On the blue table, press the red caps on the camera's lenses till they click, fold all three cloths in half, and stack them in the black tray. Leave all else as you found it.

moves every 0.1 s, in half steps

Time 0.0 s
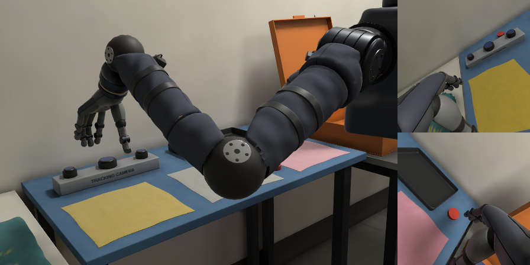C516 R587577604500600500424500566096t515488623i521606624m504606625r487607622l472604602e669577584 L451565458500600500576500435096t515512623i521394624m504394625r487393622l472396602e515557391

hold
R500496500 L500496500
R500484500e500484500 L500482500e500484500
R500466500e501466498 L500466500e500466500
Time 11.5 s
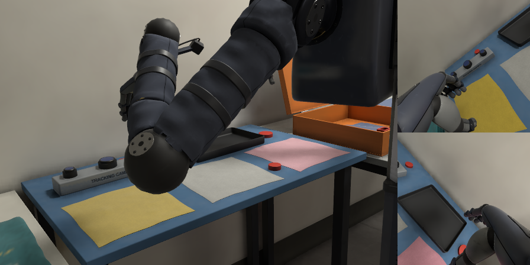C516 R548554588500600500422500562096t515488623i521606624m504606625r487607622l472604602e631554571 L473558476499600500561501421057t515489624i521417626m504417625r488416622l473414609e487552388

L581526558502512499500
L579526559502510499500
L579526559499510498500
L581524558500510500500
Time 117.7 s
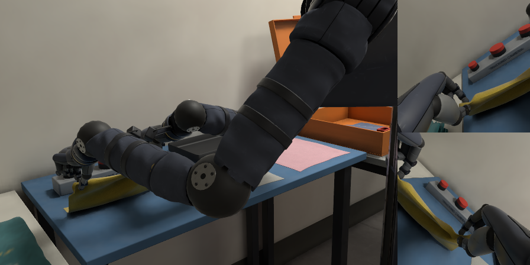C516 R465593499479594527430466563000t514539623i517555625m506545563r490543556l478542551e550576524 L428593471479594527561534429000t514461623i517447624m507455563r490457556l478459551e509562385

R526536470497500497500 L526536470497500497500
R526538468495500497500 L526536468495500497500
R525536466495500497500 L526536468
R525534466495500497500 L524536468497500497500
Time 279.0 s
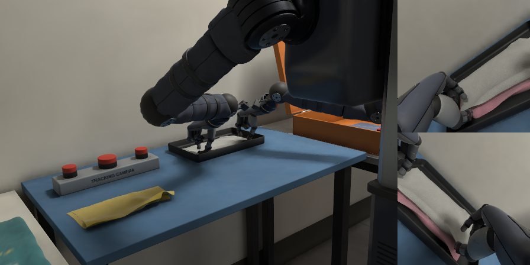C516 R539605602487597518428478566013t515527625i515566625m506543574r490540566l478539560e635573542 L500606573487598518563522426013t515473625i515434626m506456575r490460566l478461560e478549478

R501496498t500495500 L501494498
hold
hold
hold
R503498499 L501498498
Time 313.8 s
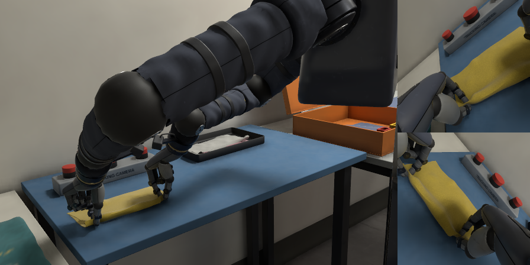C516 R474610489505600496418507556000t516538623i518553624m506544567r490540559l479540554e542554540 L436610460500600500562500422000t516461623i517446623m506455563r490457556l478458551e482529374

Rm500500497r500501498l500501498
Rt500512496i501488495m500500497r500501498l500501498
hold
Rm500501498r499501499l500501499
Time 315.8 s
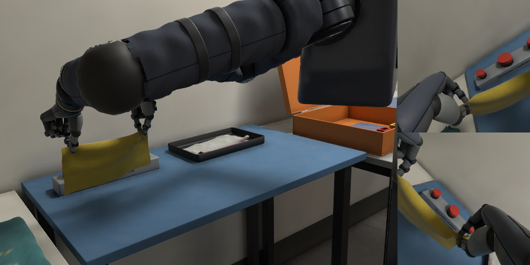C516 R462570506489598514426483565000t516538624i517553625m506545563r490543556l478542551e533537547 L423570476490599513566517427000t516461623i517446623m506455563r490457556l478458551e476519378

R500498500
hold
hold
hold
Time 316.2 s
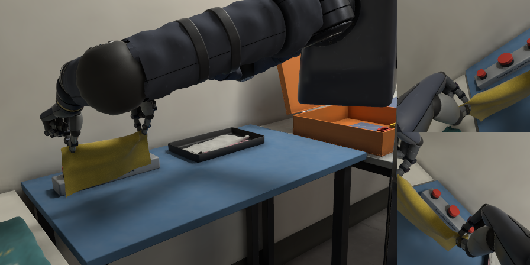C516 R462570505489598514426483565000t516537624i518553625m506545563r490543556l478542551e533536548 L423570475490599513566517426000t516461623i517446623m506455563r490457556l478458551e476519378

hold
hold
hold
hold
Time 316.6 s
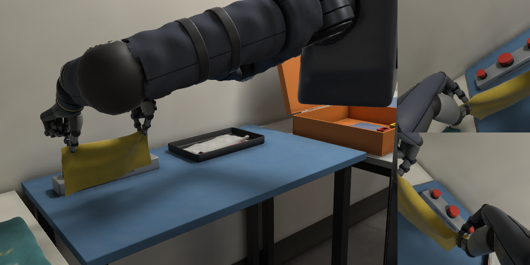C516 R462570505489598514426483565000t516537624i518553625m506545563r490543556l478542551e533536548 L423570475490599513566517426000t516461623i517446623m506455563r490457556l478458551e476519378

hold
hold
hold
hold
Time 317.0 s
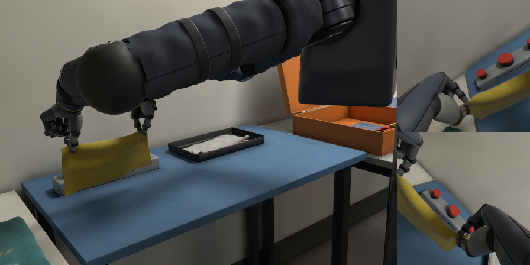C516 R462570505489598514426483565000t516537624i518553625m506545563r490543556l478542551e533536548 L423570475490599513566517426000t516461623i517446623m506455563r490457556l478458551e476519378

hold
hold
R514498511500498500500 L518498509500498500500
R530498523500496500500 L536498517500496500500
R549496538501492502500 L557496527501492502500
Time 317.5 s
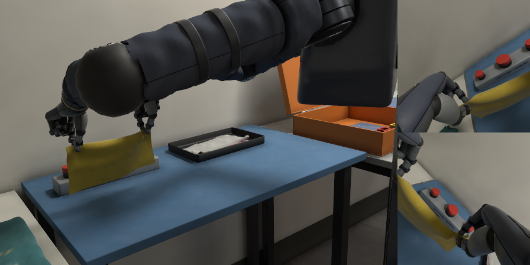C516 R465570508489598514425483563000t516537624i518553625m506545563r490543556l478542551e535537551 L426570477489599513567517427000t516461623i517446623m506455563r490457556l478458551e476520378

R562496546501490502500 L574496534501490502500e499510507
R569496550503490501500 L582494536501488502500e496510513
R571496551502488499500 L585494537501488502500
R571496553500488500500e568492570 L585496537503488501500
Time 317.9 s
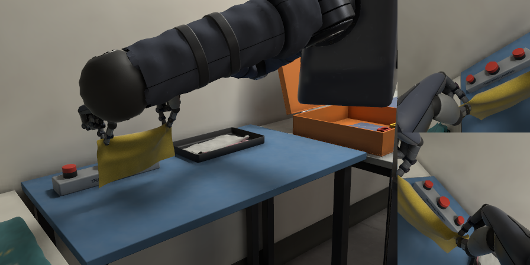C516 R479569518486598514420481557000t516538624i518553625m506545563r490543556l478542551e547538566 L444569485487598513572519434000t516461623i517446623m506455563r490457556l478458551e476523381

R570496552501490502500e571488567 L583494538503490501500
R566496549503490501500 L579494535500490500500
R559496544502490499500 L570498531500490500500
R544496533500494500500 L552498522500492500500
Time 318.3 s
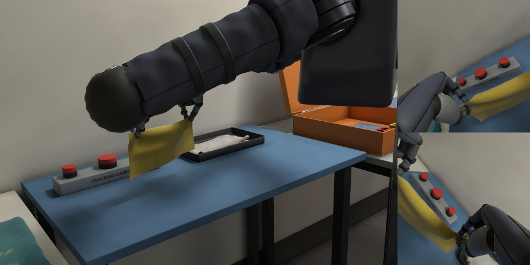C516 R494568529484598514416479550000t516538624i518553625m506545563r490543556l478542551e563535580 L461568493485598514578520440000t516461623i517446623m506455563r490457556l478458551e474529391

R528498519500496500500 L534498514
R512498510 L517500507
L504502503500500500500
L500500500
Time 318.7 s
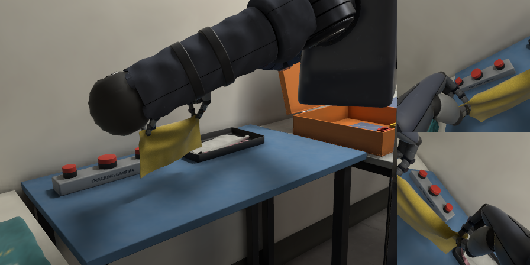C516 R497567532484598513415479548000t516538624i518553625m506545563r490543556l478542551e568534583 L465568495485598514579520442000t516461623i517446623m506455563r490457556l478458551e474531395

R500500500
hold
hold
B500500499
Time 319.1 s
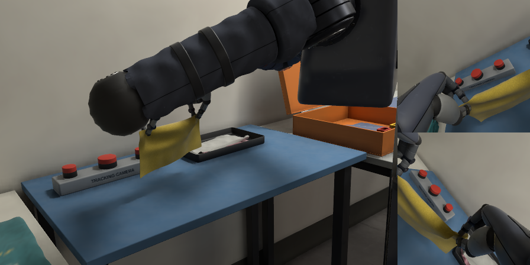C516 R497567532484598513415480548000t516538624i518553625m506545563r490543556l478542551e568534583 L465568495485598514579520442000t516461623i517446623m506455563r490457556l478458551e474531395

B500500491
B500500477
B500500462
L503500505 B500500449
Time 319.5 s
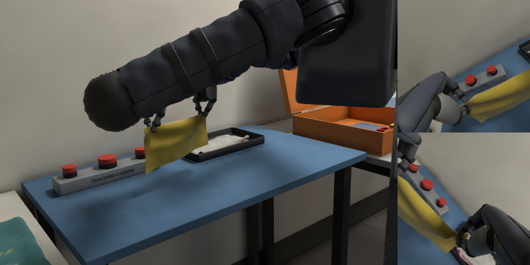C516 R504567540485598515419480555000t516538624i518553625m506545563r490543556l478542551e576534584 L469568505486598515573521435000t516461623i517446623m506455563r490457556l478458551e470531402

R504500502 B500500439
R504500502 B500500433
B500500430
B500500430
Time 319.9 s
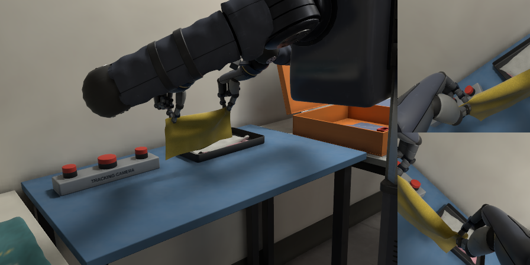C516 R524567556489598517432480571000t515538624i518553625m506545563r490543556l478542551e603534584 L482568529489598517558520421000t516461623i517446623m506455563r490457556l478458551e462531427

B500500434
B500500441
B500500451
R498500499 B500500464
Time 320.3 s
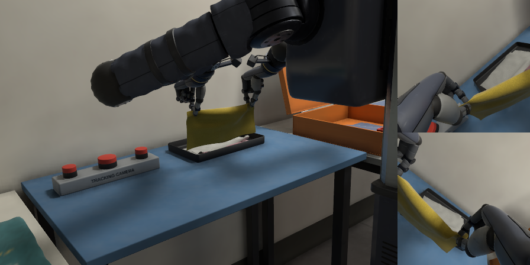C516 R542567566492598519445480581000t515538624i518553625m506545563r490543556l478542551e626534579 L496568547492598519544520413000t516461623i517446623m506455563r490457556l478458551e459531451

B500500479
R497500498 L497500498 B500500492
L495500497
hold
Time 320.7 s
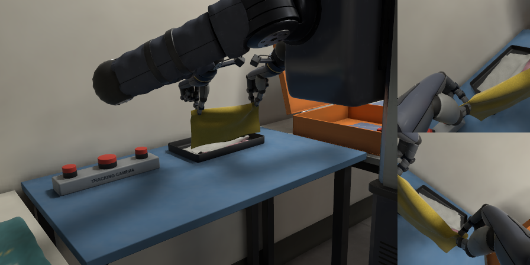C516 R544567567492598519448480583000t515538624i518553625m506545563r490543556l478542551e631534578 L498568549493598519542520412000t516461623i517446623m506455563r490457556l478458551e459531456

hold
hold
hold
hold
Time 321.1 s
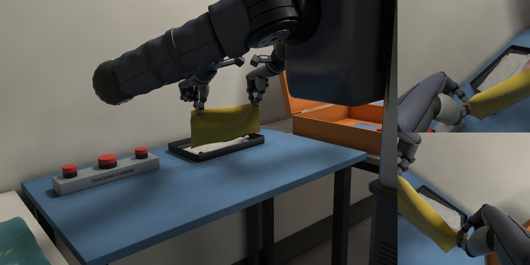C516 R544567567492598519448480583000t515538624i518553625m506545563r490543556l478542551e631534578 L498568549493598519542520412000t516461623i517446623m506455563r490457556l478458551e459531456

hold
hold
R495500518502498501500 L497500515502498501500
R489500541502494501500 L494500530502494501500
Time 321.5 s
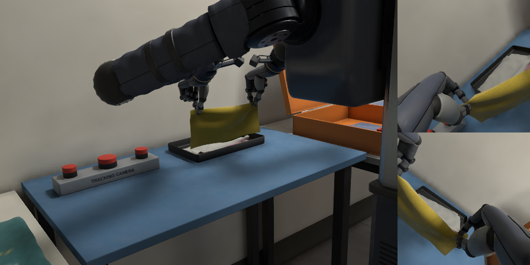C516 R543567569492598520446479582000t515538624i518553625m506545563r490543556l478542551e631534578 L497568551492598520543521412000t516461623i517446623m506455563r490457556l478458551e459531457

R483500564503490502500 L491500548503490502500
R477500579505488503500 L487500561505488503500
R475498589505486503500e527474507 L486500570505486503500
R474498594505484503500e523474506 L484498572506484502500
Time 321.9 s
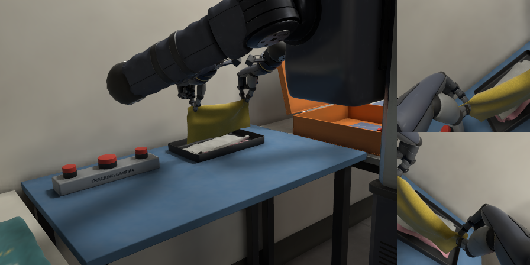C516 R538567587488597522439475576000t515538624i518553625m506545563r490543556l478542551e637530579 L494568565488597522551524418000t516461623i517446623m506455563r490457556l478458551e463533467

R473498596505484503500e514480505 L484498572506484502500
R473500596507486505500e504484505 L484498572507486505500
R470500593507486505500 L482500572507488505500
R466502591507488505500 L479502573507488505500e531494550
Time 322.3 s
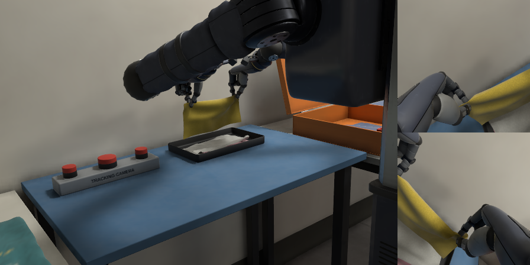C516 R531567608484596524432471568000t515538624i518553625m506545563r490543556l478542551e637526580 L490568581484596524559529424000t516461623i517446623m506455563r490457556l478458551e470534479

R465504583508490506500 L471504570508490506500e528492544
R463508574510494507500 L467506565510494507500e525496534
R458512568510496507500 L462508562511498505500e523498530
R455514566510498507500 L457508563511500505500
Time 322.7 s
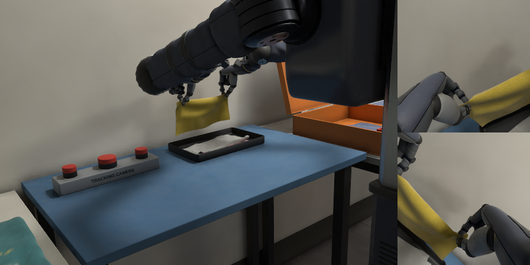C516 R522569625478593529431464562000t515538624i518553625m506545563r490543556l478542551e630526581 L482569596479593529560536429000t516461623i517446623m506455563r490457556l478458551e476532488

R454516563510500507500 L455510561510500507500
R457518555510500507500i502484493 L457512558510500507500
R470522540508500506500 L469516542508500506500
R482528522 L482522522505500503500
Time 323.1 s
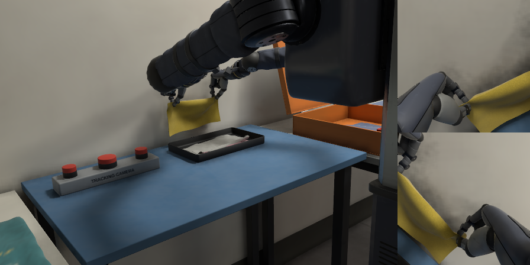C516 R514574636475590535432458560000t516538624i521553625m506545563r490543556l478542551e620529580 L474572607475591534559542431000t516461623i517446623m506455563r490457556l478458551e482532494

R493534507 L495528507503500502500
R499538497 L499530497
R504538491 L507532490500500500500e501510496
R509534487e509516494 L511530484498500499500
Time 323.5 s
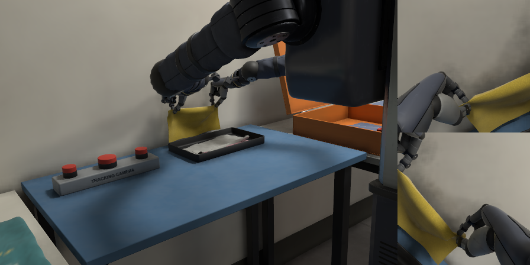C516 R514582635475590535432458560000t516538624i521553625m506545563r490543556l478542551e618534578 L475579606475590535559543431000t516461623i517446623m506455563r490457556l478458551e483535494

R516528477498500499500 L518526474497500498500
R522522469495500497500 L524524465495500497500
R524518465495500497500 L526520462495500497500
R525518467495500497500 L529520462495500497500
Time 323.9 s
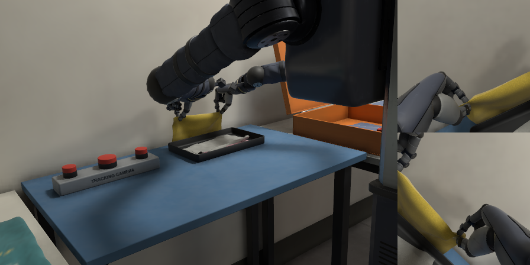C516 R519587629476592532431461561000t515538624i521553625m506545563r490543556l478542551e623536577 L480584599477592532560539430000t516461623i517446623m506455563r490457556l478458551e481539490

R523518467495500497500 L527520460495500497500
R523518467495500497500 L528520463495500497500
R524518465495500497500 L526520462495500497500e491510482
R527518465495500497500 L529520462495500497500e491508482
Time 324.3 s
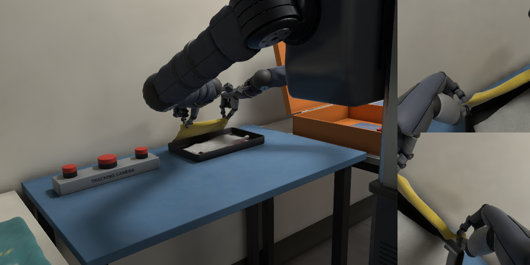C516 R525591621479593529431465563000t515538624i521553625m506545563r490543556l478542551e629538576 L486589590479593529561535429000t516461623i517446623m506455563r490457556l478458551e479542485

R527516465495500497500 L527518460495500497500
R525518464493500495500 L527518460495500497500
R524518465493500495500e521500498 L528522463493500495500
R523522467495500497500e521500498 L524524465493500495500
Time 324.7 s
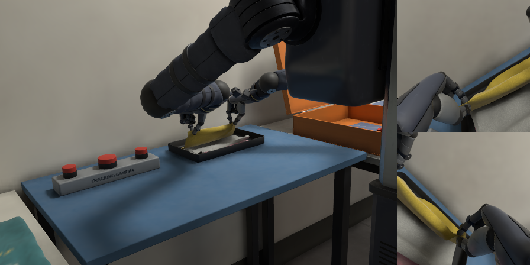C516 R530595613481595525430469564000t515538624i521553625m506545563r490543556l478542551e634539575 L493594581482595525562531428000t516461623i517446623m506455563r490457556l478458551e478545481

R522524469495500497500 L523530467495500497500
R519528472493500495500 L522534471495500497500
R518528478493500495500 L520534475493500495500
R515526479493500495500 L515532479493500495500
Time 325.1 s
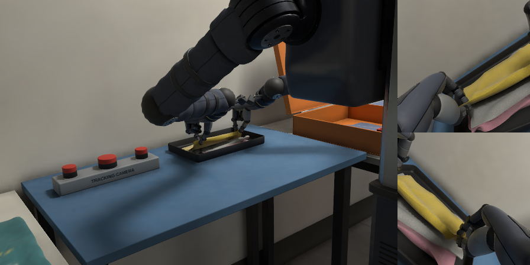C516 R535601608484597521429474566000t515538624i521552625m506545563r490543556l478542551e638541574 L497601575485597521563526426000t516461623i517446623m506455563r490457556l478458551e479549477

R511522484493500495500 L512528482493500495500e502506494
R509520487495500497500 L510524485495500497500e501502498
R506512492 L505514493497500498500
L501504498
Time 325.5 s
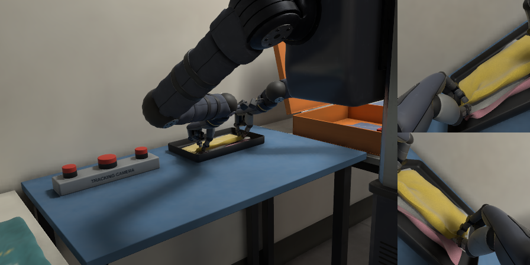C516 R536605605486597518429477566000t515538624i521552625m506545563r490543556l478542551e638542573 L499605573487598518563522426000t516461623i517446623m506455563r490457556l478458551e480550477

L500498500
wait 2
Rr499500500 Lt501488496
Rt501511496i498489495m500500502r499500501l501499501 Lt500491497i501507498m500500502r500500501l501501501
Rt500502499i496498498m500499506r500499504l501498503 Lt500500499i500499501m500500504r500503503l501502504
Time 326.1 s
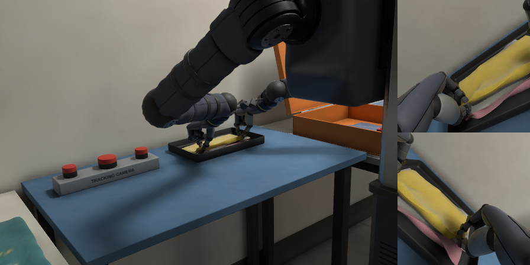C516 R536605605486597518429477566000t514538624i519553625m506545564r490543557l478541552e638542573 L499605573487598518563522426000t516461623i517446624m506455564r490458556l478459551e480550477

Rt500494500i496508500m500497508r500498508l501497506 Lt499507501i499492502m500500507r500502506l500501505
Rt501492501i497510500m500499508r500498507l501498506 Lt499509502i498491502m500501509l501502507
Rt502491501i498511501m500498504l500499505 Li498492501r500500503l500501505
Rt501496501i499506501m500500502r500500502 Lt500504501i499497500m500501504r500500502l501501503
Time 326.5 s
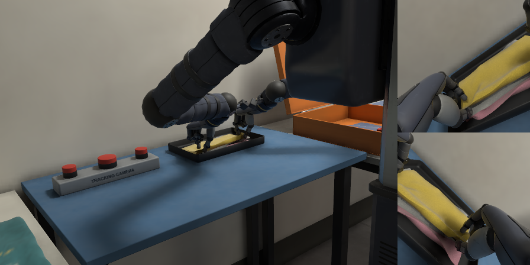C516 R536605605486597518429477566007t515530624i515563625m506542572r490540564l479539558e638542573 L499605573487598518563522426008t515469625i515437626m506457573r490460562l479461559e480550477

Rt500499500i499502500m500501502r500500502 Lt500501500i500499500m500500502r500500502
Rt500498500i500502500 Lt500501500i500499500r500500502
R500498500t500496500i500504500 L501498498t500505500i500495500r500500502l500500501
R500496500t500497500i500502500 L501496498t500502500i500498500r500500502
